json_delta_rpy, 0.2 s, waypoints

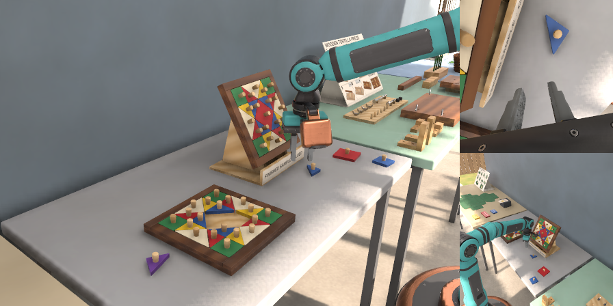R 595 99 79, 0 1 -100, -87 -49 0, 34. Base. Camera 268 1105 526, 44 -81 -39, -88 -48 1

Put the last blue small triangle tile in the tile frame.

{"arm": {"position": {"x": -8.0, "y": -58.2, "z": -16.7}, "rotation": {"roll": -0.5, "pitch": 0.3, "yaw": -0.1}}, "base": {"forward": -0.1, "left": -0.2, "turn_left": 0.0}}
